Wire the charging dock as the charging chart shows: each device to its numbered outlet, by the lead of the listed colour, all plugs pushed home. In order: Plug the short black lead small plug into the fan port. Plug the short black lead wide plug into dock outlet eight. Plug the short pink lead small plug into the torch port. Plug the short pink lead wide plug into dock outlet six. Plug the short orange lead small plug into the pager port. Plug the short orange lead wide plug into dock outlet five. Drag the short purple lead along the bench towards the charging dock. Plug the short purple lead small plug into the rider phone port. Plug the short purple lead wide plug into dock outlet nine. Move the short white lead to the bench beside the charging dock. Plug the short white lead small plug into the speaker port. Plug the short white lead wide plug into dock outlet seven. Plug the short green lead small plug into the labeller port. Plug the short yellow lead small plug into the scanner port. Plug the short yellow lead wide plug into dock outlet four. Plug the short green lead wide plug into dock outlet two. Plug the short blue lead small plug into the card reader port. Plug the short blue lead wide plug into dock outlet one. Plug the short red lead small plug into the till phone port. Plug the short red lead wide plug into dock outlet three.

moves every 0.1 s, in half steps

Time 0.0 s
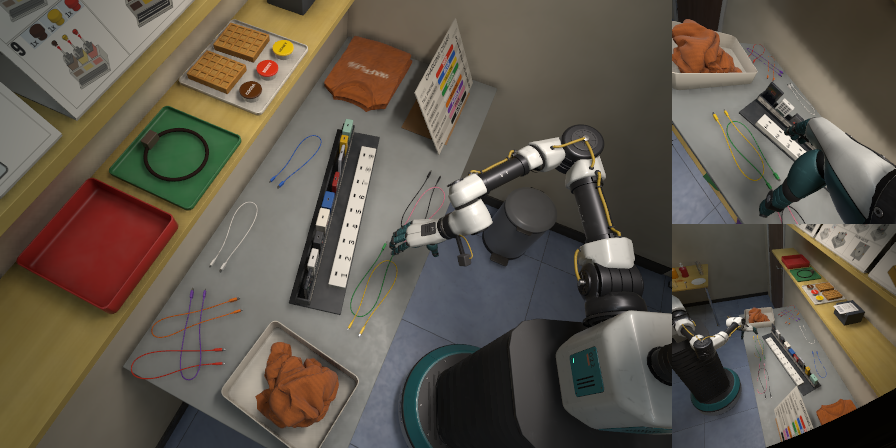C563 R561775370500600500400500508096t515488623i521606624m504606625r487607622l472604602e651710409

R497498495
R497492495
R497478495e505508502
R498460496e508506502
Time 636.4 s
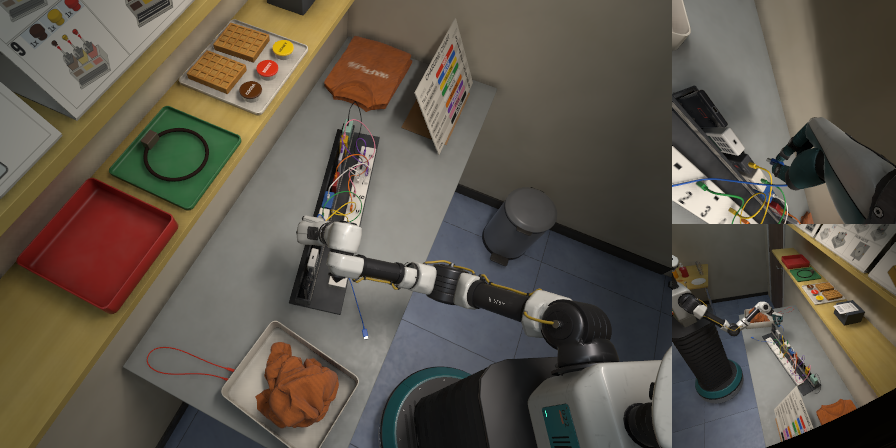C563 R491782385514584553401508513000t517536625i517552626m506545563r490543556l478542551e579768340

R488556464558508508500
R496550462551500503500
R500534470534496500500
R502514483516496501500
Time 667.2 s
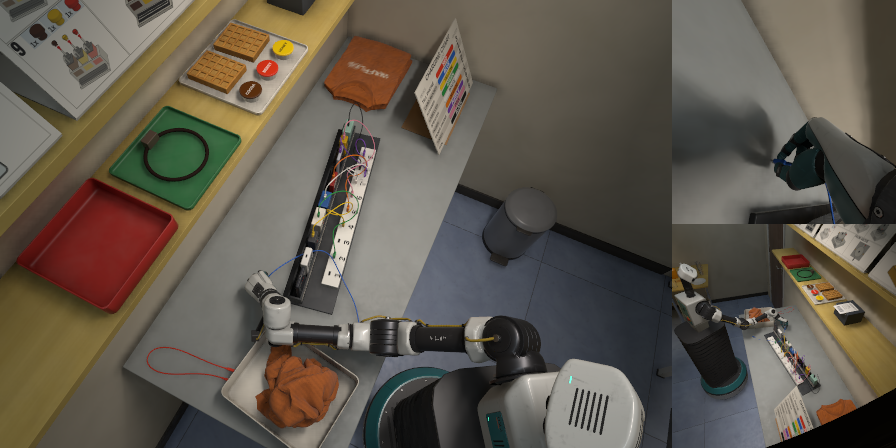C563 R450830363516589542416489554000t514538624i516555625m506544566r491541558l479540553e542792314

R500452500m500500497r499501498l500501499
R504460498
R504476498
Rm500501499r500502499l500501499
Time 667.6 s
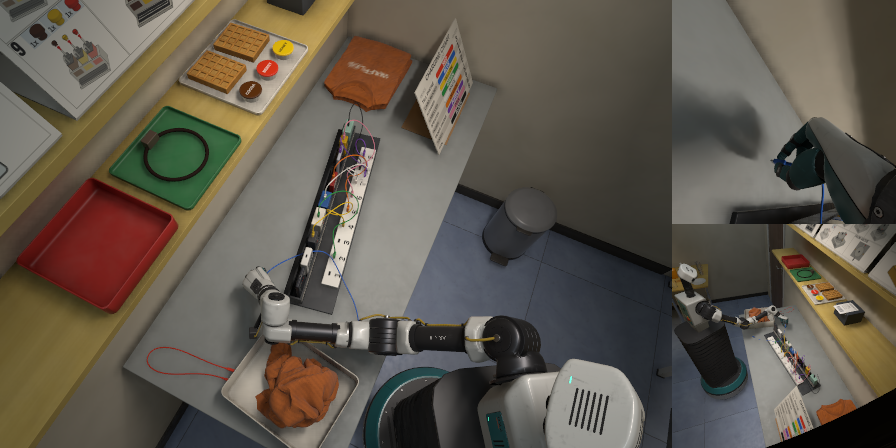C563 R450823363516589542416489554000t514538624i516555625m506544563r490541556l478541552e541791314

hold
hold
hold
R509462509491504509500
R517428521482506518500
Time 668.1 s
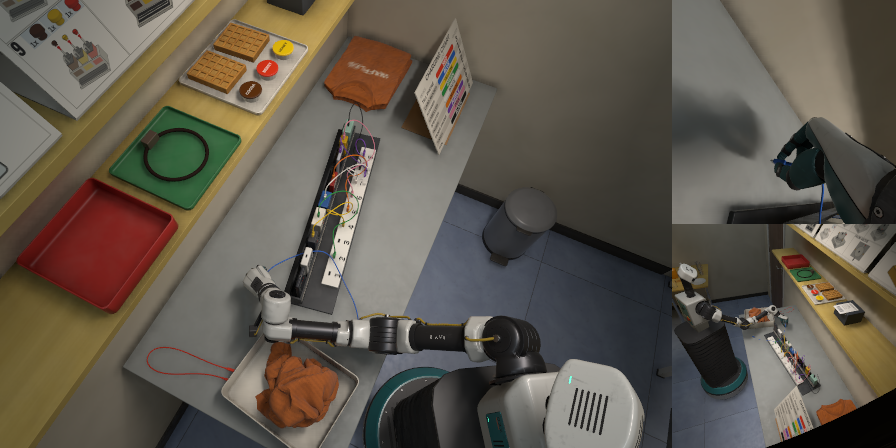C563 R451819364513591539418488556000t514538624i516555625m506545563r490543556l478542551e541792315

R525406530479504521500
R532410529480498518500
R535412532484494517500
R541416534489490514500
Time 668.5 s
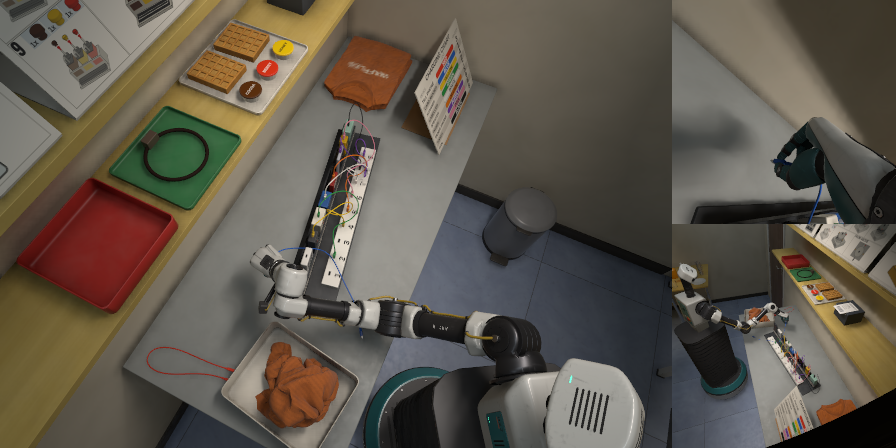C563 R456803370500596527418485556000t514538624i516555625m506545563r490543556l478542551e546792327

R548420537494488510500
R556424538498484505500
R567438534501482497500
R576456530503478488500
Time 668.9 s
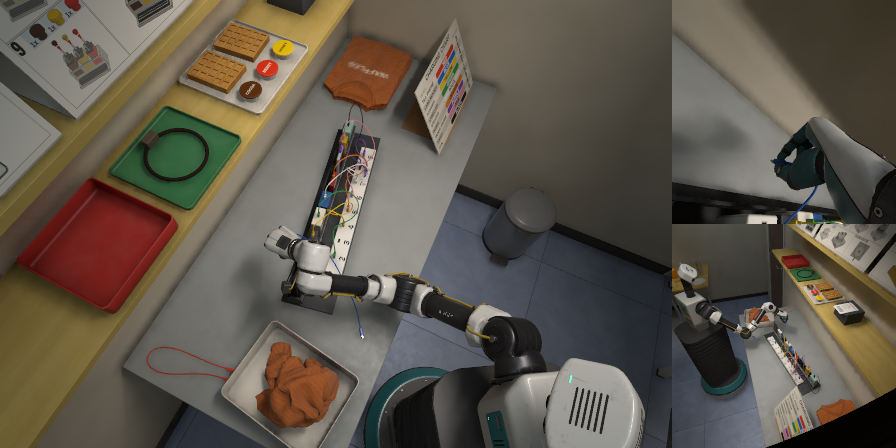C563 R467790377496597526413484546000t514538624i516555625m506545563r490543556l478542551e556790344

R583480520505478478500
R581502512506478471500
R568520503504480471500
R548524499502484477500
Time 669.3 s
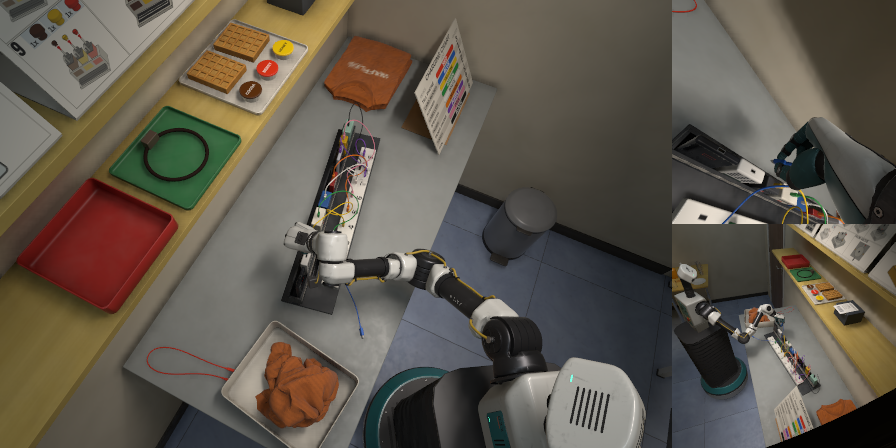C563 R482791380509595530405498532000t514538624i516555625m506545563r490543556l478542551e570785360

R528516498499492485500
hold
hold
hold
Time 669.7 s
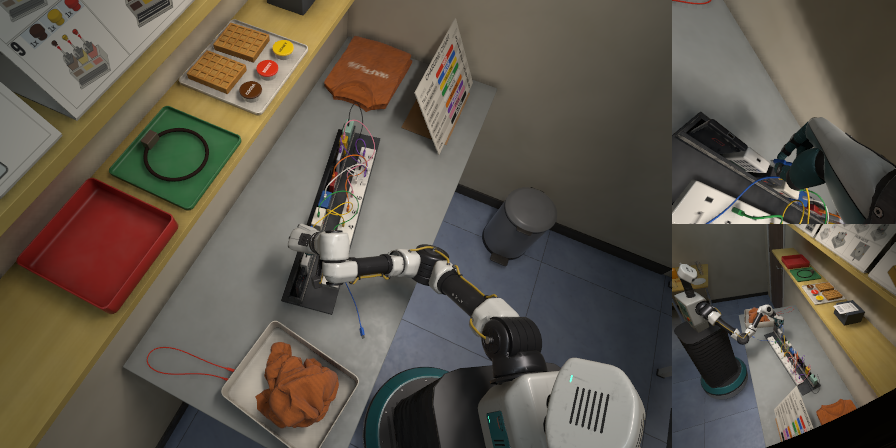C563 R485793380512595530405503530000t514538624i516555625m506545563r490543556l478542551e573783363

hold
hold
hold
hold
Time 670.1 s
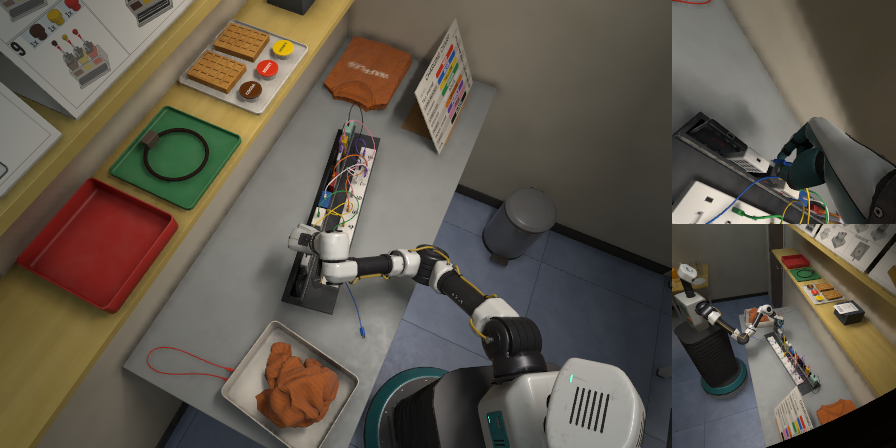C563 R485793380512595529405503530000t514538624i516555625m506545563r490543556l478542551e572783363

hold
hold
hold
hold
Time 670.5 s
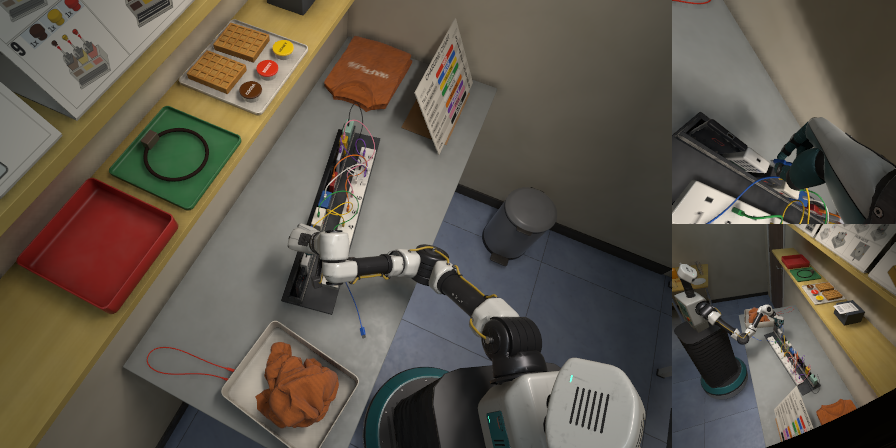C563 R485793380512595529405503531000t514538624i516555625m506545563r490543556l478542551e572783363

hold
hold
hold
hold
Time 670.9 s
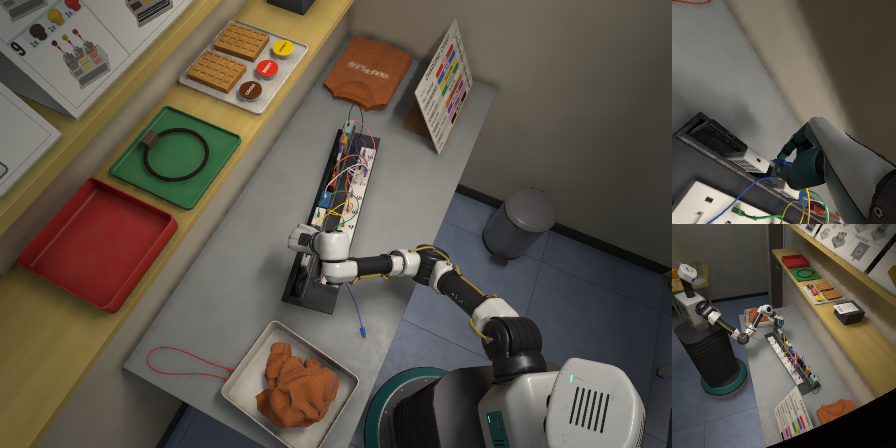C563 R485793380512595529405503531000t514538624i516555625m506545563r490543556l478542551e572783363

hold
hold
hold
hold
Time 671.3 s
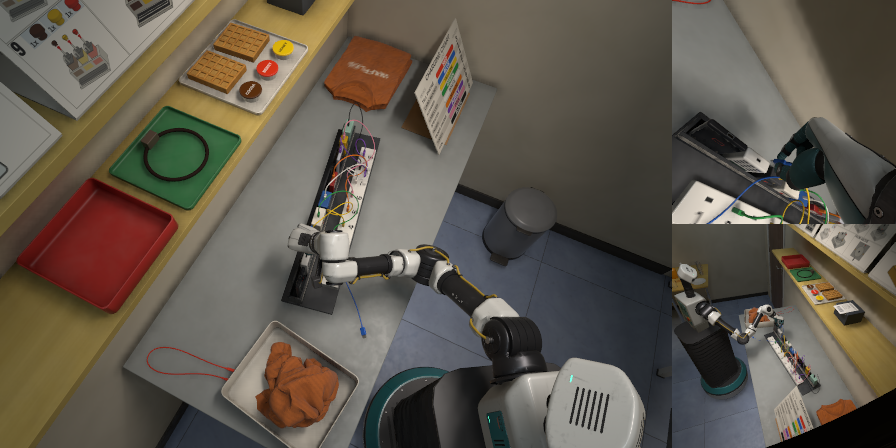C563 R485793380512595529405503531000t514538624i516555625m506545563r490543556l478542551e572783363

hold
hold
hold
hold
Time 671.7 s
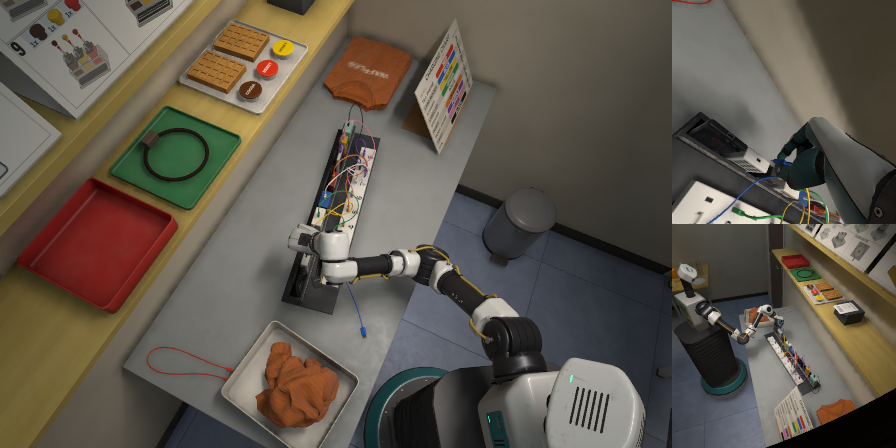C563 R485793380512595529405503531000t514538624i516555625m506545563r490543556l478542551e572783363

hold
hold
hold
hold
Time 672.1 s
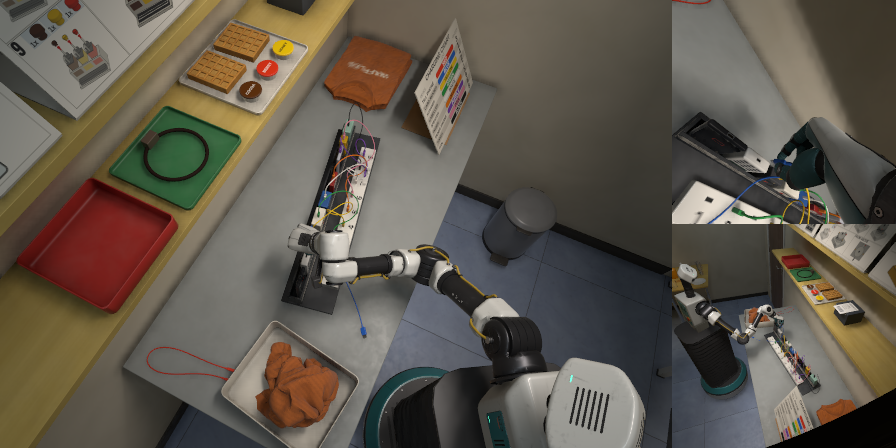C563 R485793380512595529405503531000t514538624i516555625m506545563r490543556l478542551e572783363

hold
hold
hold
hold
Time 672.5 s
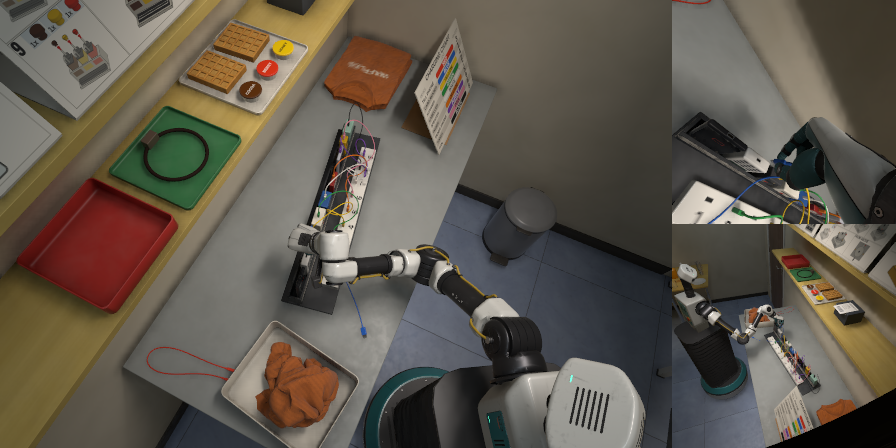C563 R485793380512595529405503531000t514538624i516555625m506545563r490543556l478542551e572783363

hold
hold
hold
hold
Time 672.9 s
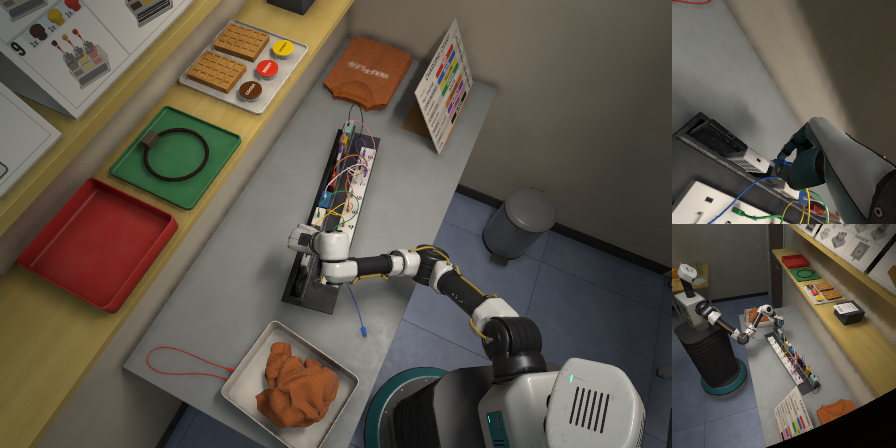C563 R485793380512595529405503531000t514538624i516555625m506545563r490543556l478542551e572783363

hold
hold
hold
hold
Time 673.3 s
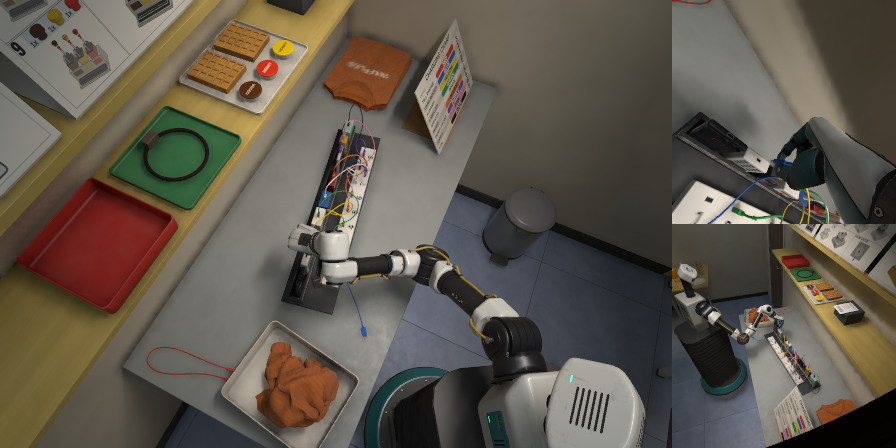C563 R485793380512595529405503531000t514538624i516555625m506545563r490543556l478542551e572783363

hold
hold
hold
hold
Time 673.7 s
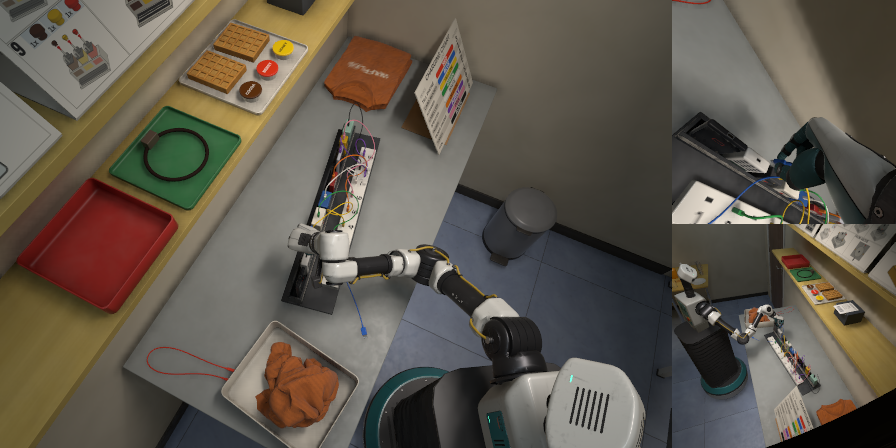C563 R485793380512595529405503531000t514538624i516555625m506545563r490543556l478542551e572783363

hold
hold
hold
R501514497499500503500t502512496i502487495
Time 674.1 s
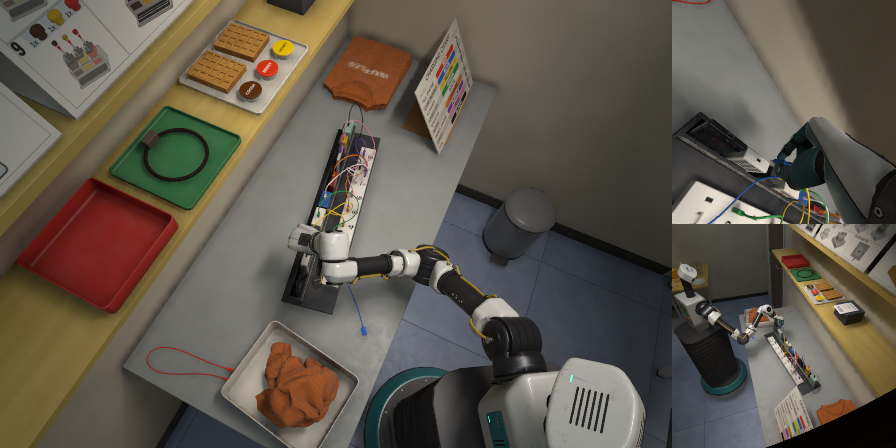C563 R485793380512595529405503531000t514538624i516555625m506545563r490543556l478542551e572783363

R500530496497500504500t503519492i504480491
R500534496495500504500t503521491i504479490
R500524496
R500514496
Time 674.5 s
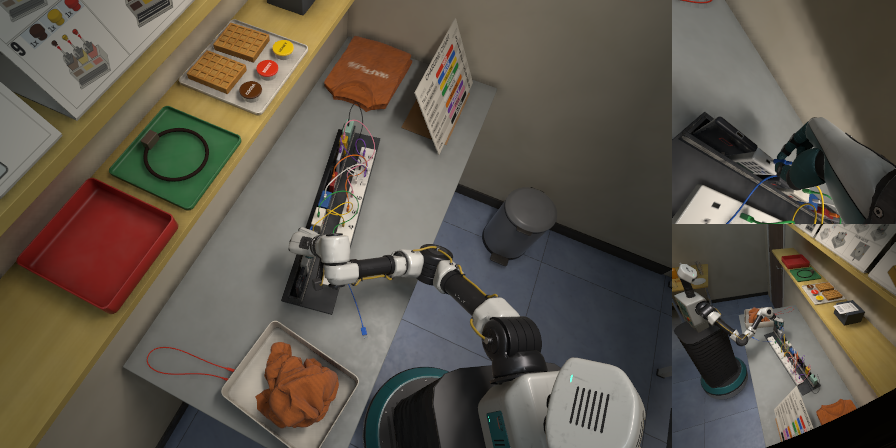C563 R484799379510596527405501530000t514539623i517555625m506545563r490543556l478542551e576784363

R500504496
hold
hold
hold
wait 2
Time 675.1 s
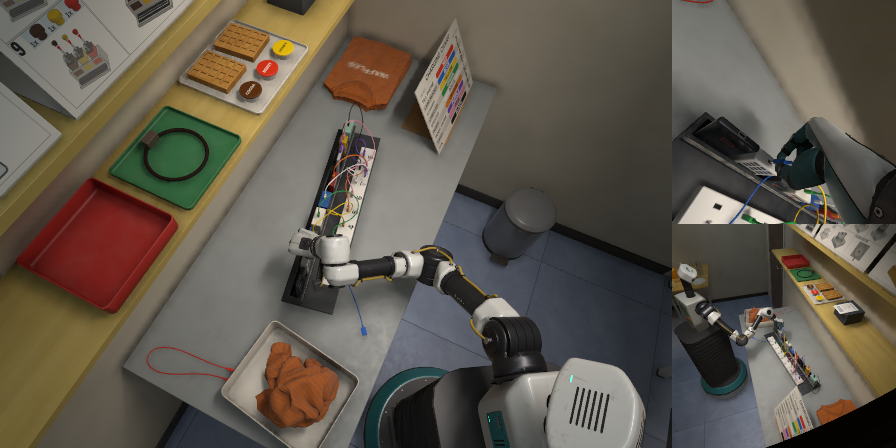C563 R484800379510596527405501530000t513539623i517555625m506545563r490543556l478542551e576785363

R501500497508510507500
R501504497513520514500
R502506495511518510500
R503502496
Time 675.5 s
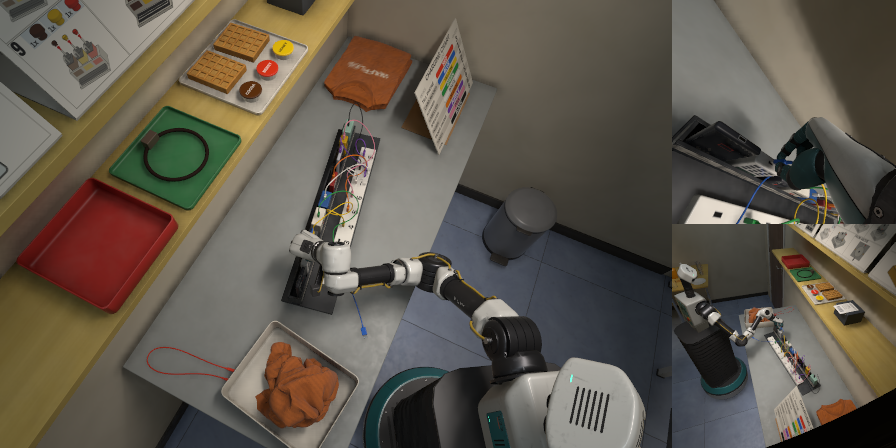C563 R484801379507594532408494539000t513539623i517555625m506545563r490543556l478542551e576790359

R503500501504502500500
R504502503508500498500
R502502499520500495500
R500504491530500493500
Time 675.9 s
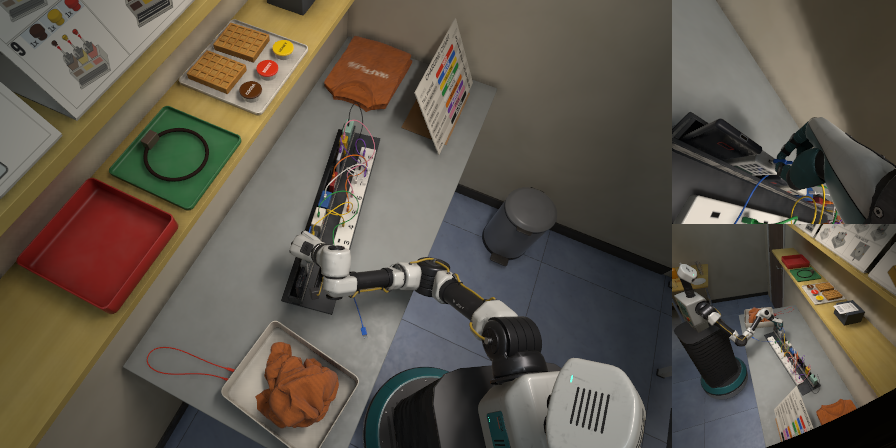C563 R484801380508592538408492539000t513539623i517555625m506545563r490543556l478542551e575793355

R498508487533500491500
R498510487533500491500
R500508491521500492500
R503506496509500496500
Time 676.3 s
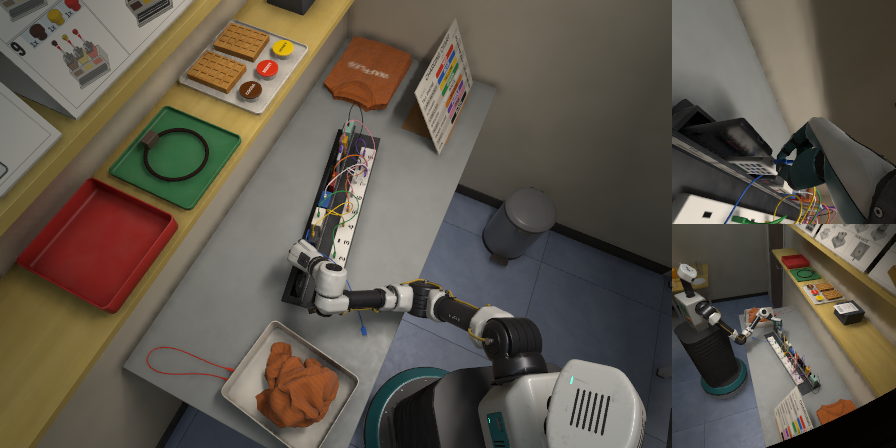C563 R484802378513582556408489537000t512540623i517555625m506545563r490543556l478542551e570801343

hold
hold
hold
R504502498503508505500t505518493i503480491
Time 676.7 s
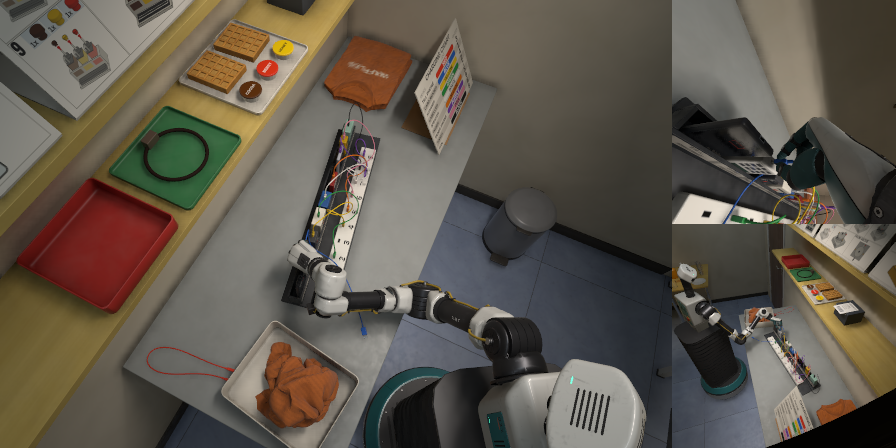C563 R484802378513582556408489537000t512540623i517555625m506545563r490543556l478542551e570801342

R503500496502516510500t505516494i503482492
R503504496503516512500t504515495i502483493
R504508498502512510500t504513495i500484493
R505512497503508507500t504513496i499485494
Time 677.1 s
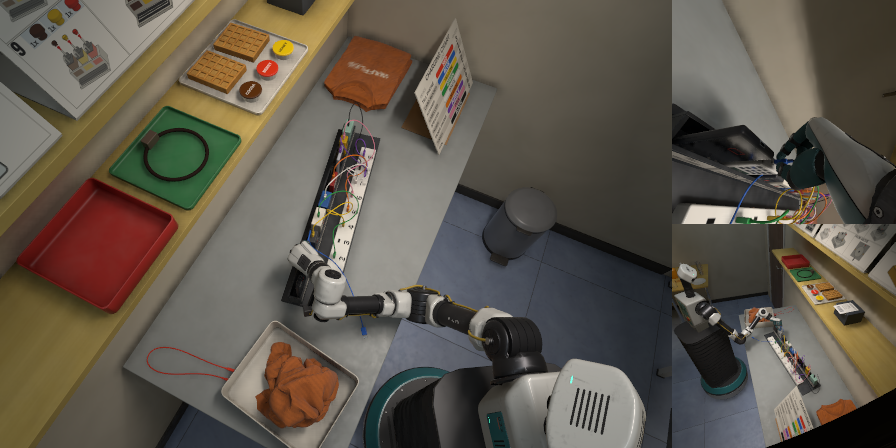C563 R484802378513581557413482545000t511540623i516555625m506545563r490543556l478542551e570803339

R506514499503506507500t505513496i503485494
R504516500501506506500
R504516500501504506500t505512496
Ri502485494
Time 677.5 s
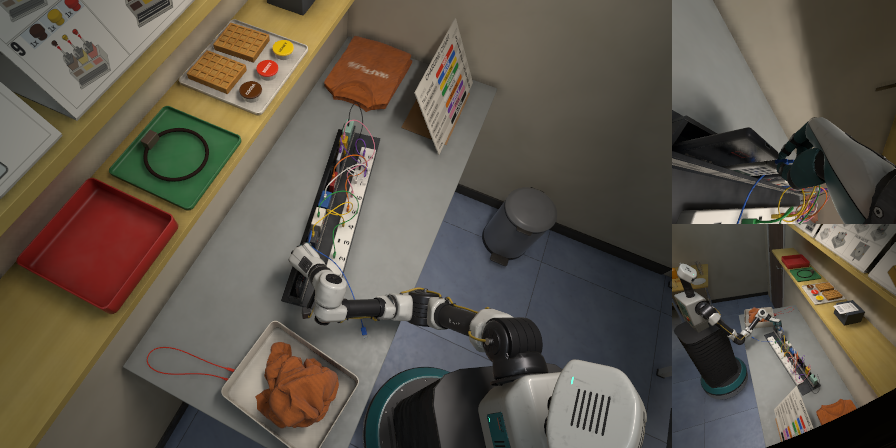C563 R484804378510581558416476548000t511540623i517555625m506545563r490543556l478542551e571804338

R504510500500502500500
hold
hold
R504506503
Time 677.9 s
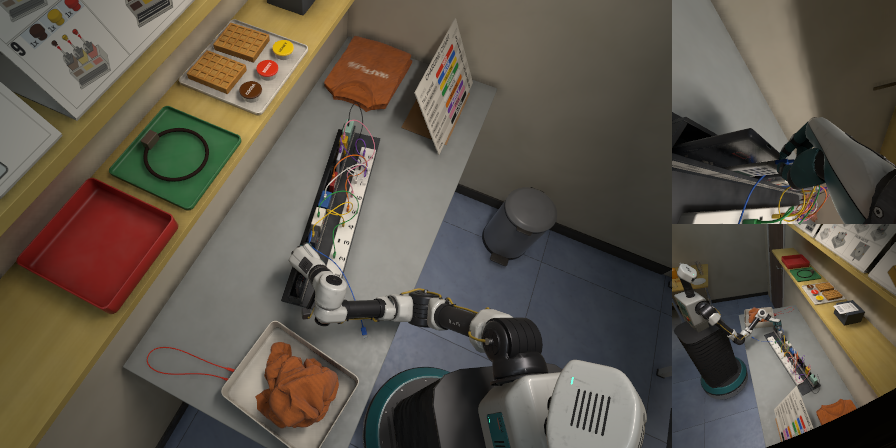C563 R484804378510580558416476549000t511540623i516555625m506545563r490543556l478542551e571804337

R504500503
R504498503
R504496500
R504496500
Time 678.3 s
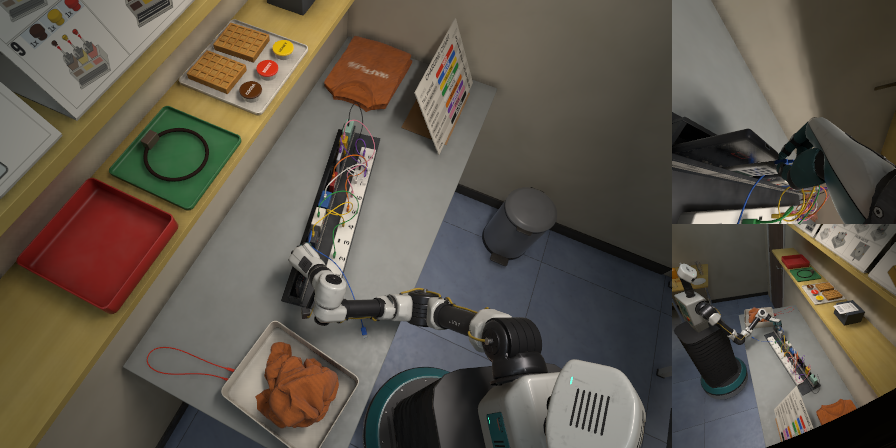C563 R484803378511581558416476549000t511540623i516555625m506545563r490543556l478542551e571804338

hold
hold
hold
hold
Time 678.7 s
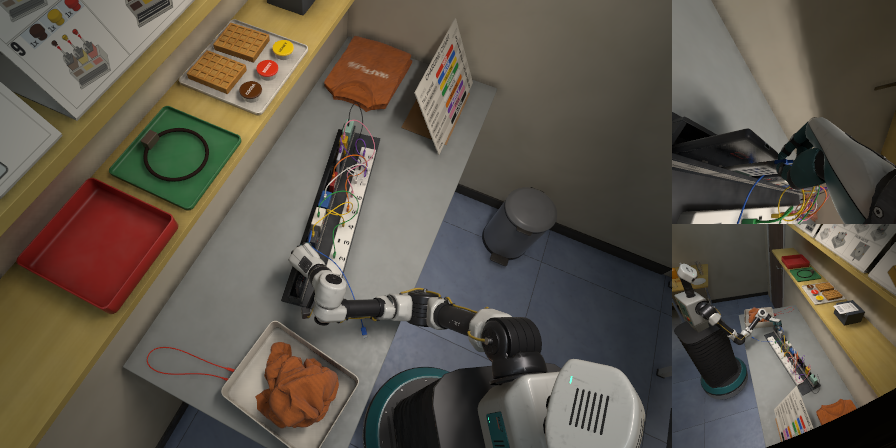C563 R484803378511581558416477549000t511540623i516555625m506545563r490543556l478542551e571804338

R502496499
hold
hold
R504496498
Rt505511496i502487495
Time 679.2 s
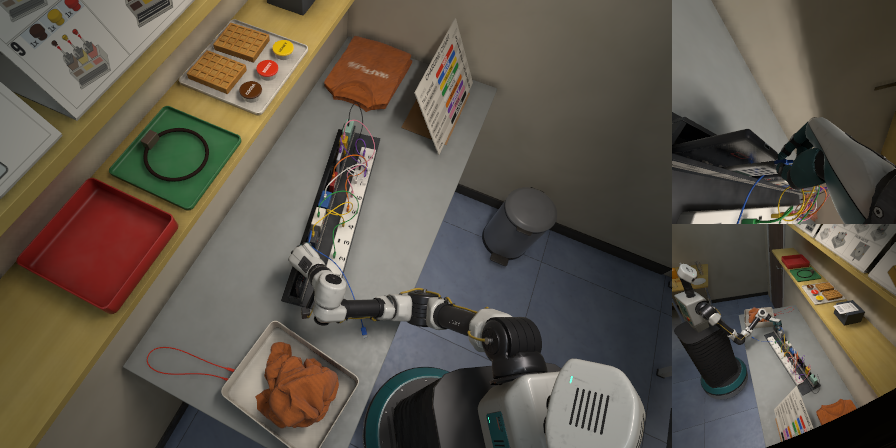C563 R484803378511581558416477549000t511539623i516555625m506545563r490543556l478542551e571804337

Rt504503499i501495498m500499503r500499502l501499503
Rt504493501i500506500m500500506r500498507
Rt504488501i499511500m500499511r500498506l501498507
Rt503488501i498512500r500499505l500499504
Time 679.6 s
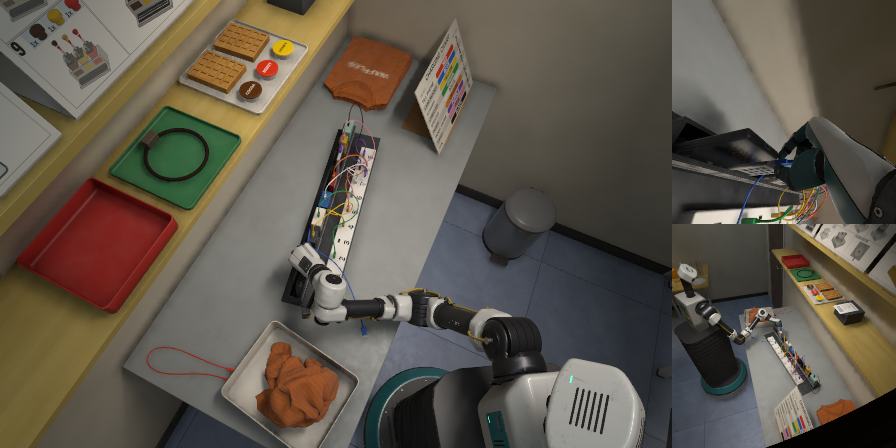C563 R484803378511581558416477549003t515534624i516560625m507544569r490541561l479540554e571804338

Rr500500504
Rt500497500i500503500r500500504l500500502
Rr500500505
Ri500499500r500499505
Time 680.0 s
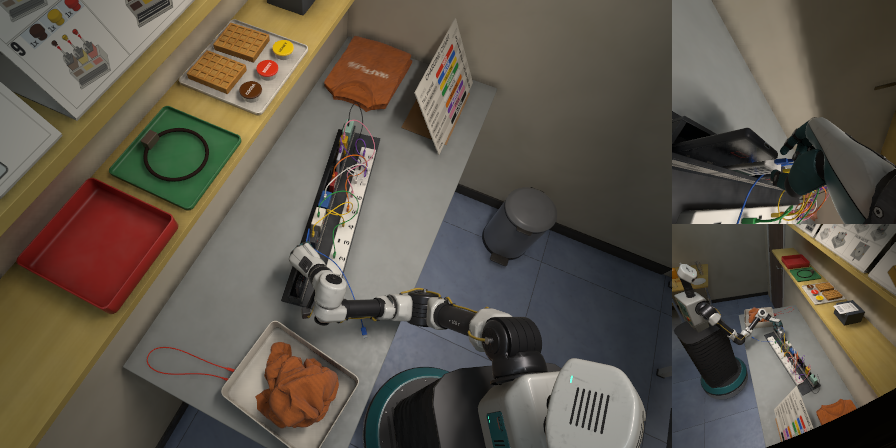C563 R484803378511581558416477549014t515526624i515567625m507544574r490541566l479539558e571804337

R502492499l500500501
R503488501
hold
Rr499500499
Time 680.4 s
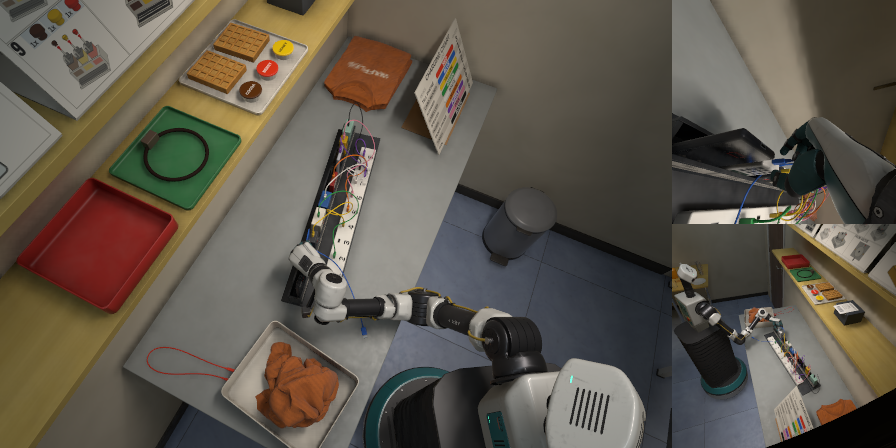C563 R484802378511581558416477549014t515526624i515567625m507544574r490540569l478539559e571804338

hold
hold
R499472479498498501500r500500499
R494446461r500500498
R492418451499498503500
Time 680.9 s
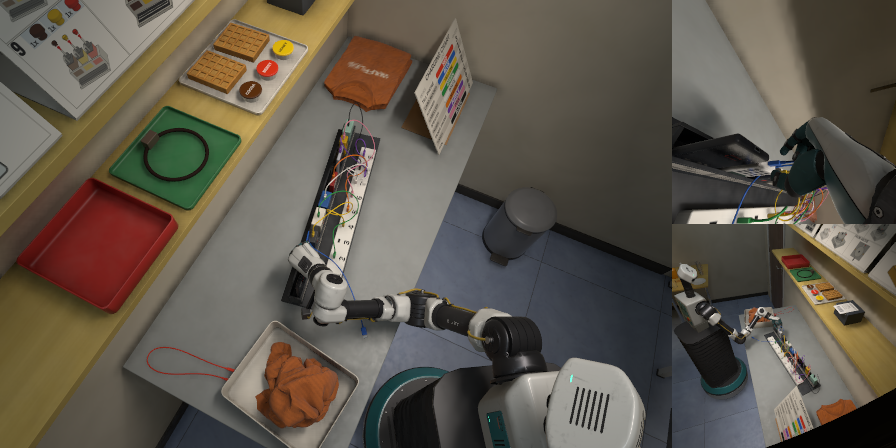C563 R484798375510581557416477548014t515526624i515567625m507544574r489540568l478539559e568803336

R493408457r501500498
R496406469502500504500
R499418480
R502448490
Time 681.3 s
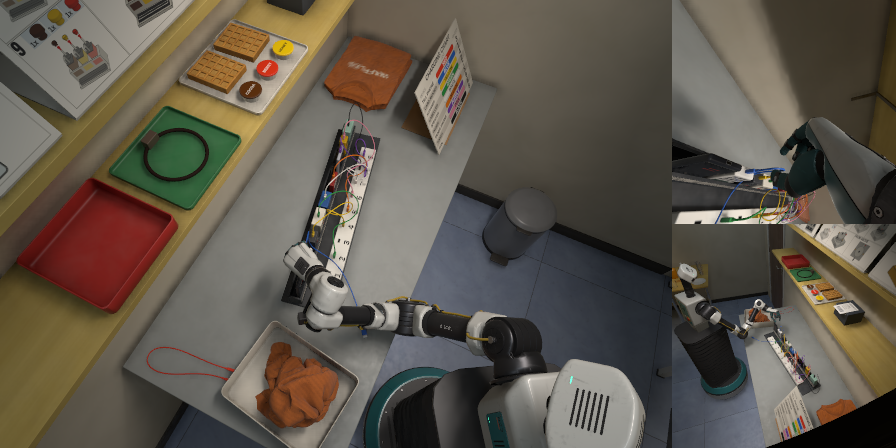C563 R482781368508581558416475548014t515526624i515567625m507544574r490540566l478539559e557800329

hold
hold
R501496497501500502500
hold
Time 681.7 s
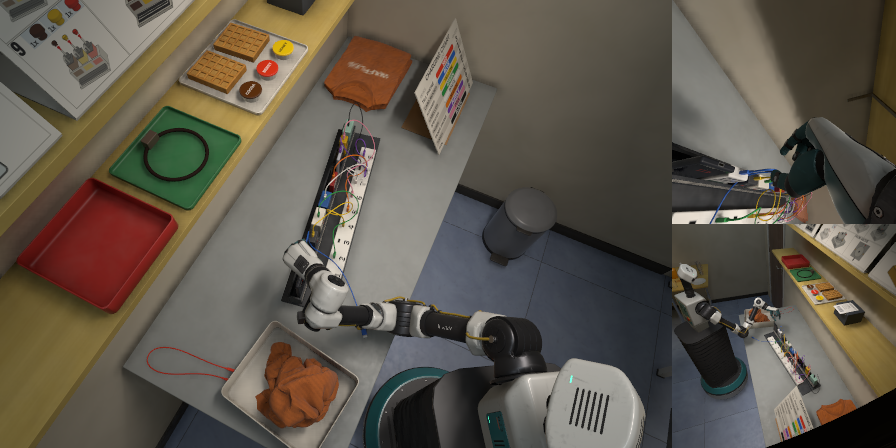C563 R482778368508581558416474548014t515526624i515567625m507544574r490540566l478539559e555799329

R503496496
Rt500499500i500502501
Rt499491502i499512502
Rt499478502i499525502
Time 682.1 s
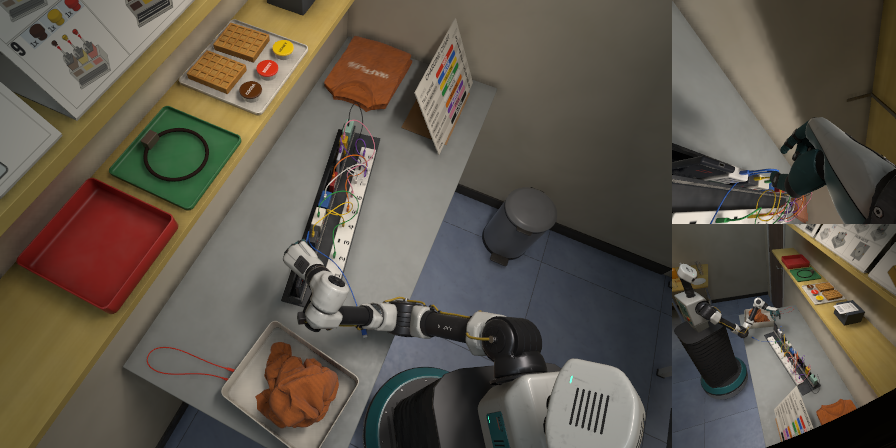C563 R482778368508581558416474548022t515522625i515574627m507544574r490540566l478539559e555799329

Rt500468499i500533498
Rt501470497i501527496
hold
hold
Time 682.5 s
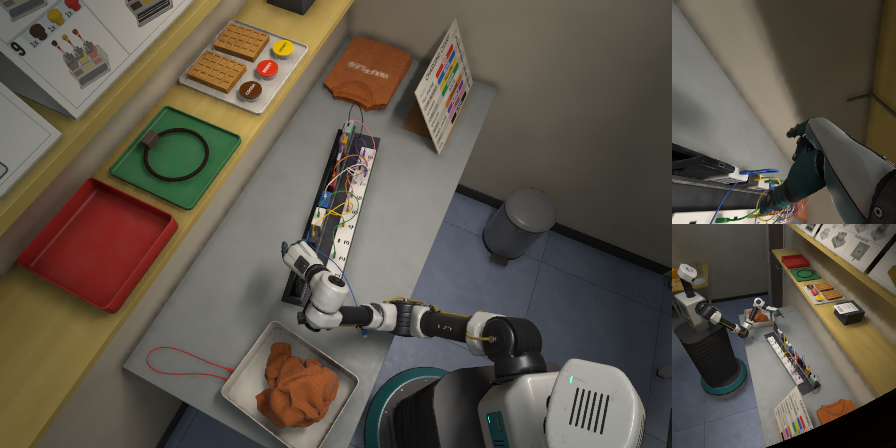C563 R482778368508581558416474548071t515489623i515605624m507544574r490540566l478539559e555799329

hold
hold
R505494473487488502500t500511501i500489501
R510494447474474501500
R514492422465462501500t500513500i500487500
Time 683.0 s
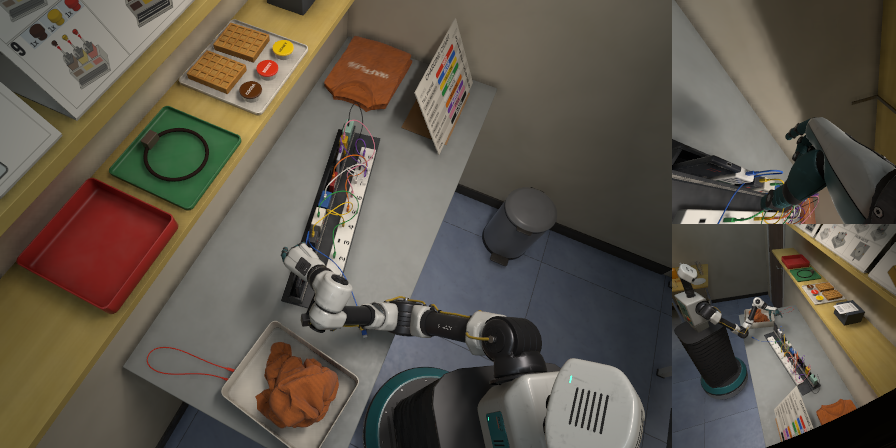C563 R483778363503586552413477543059t515496624i515596625m507544574r490540566l478539559e556799330

R516494408462454498500t500510496i500486489
R517494397463446496500t500512489i501485484
R516494390466444494500t500513483i501488484
R515494387466444494500t500510486i501491492
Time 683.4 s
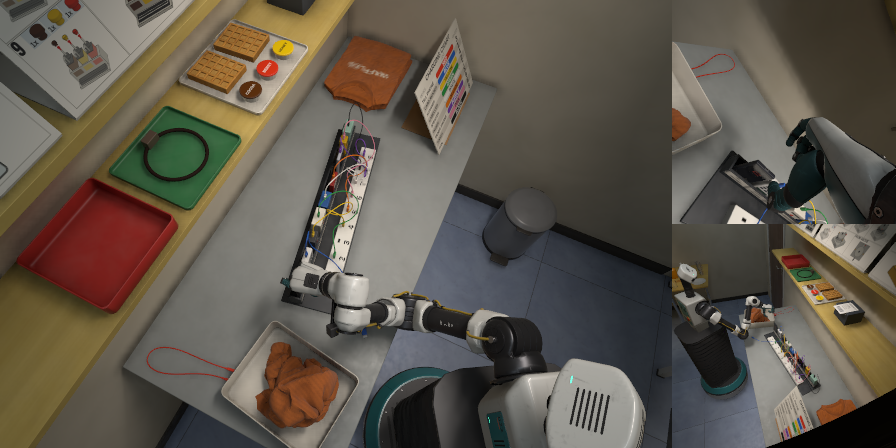C563 R485778343491595529402486515035t516512615i516578610m507544574r490540566l478539559e558799334

R514496380463444493500t501512492i501490498
R514496376459446488500t501510497i500495499
R514496376456450486500t501504499i501495500
R509496380454458482500t500501500
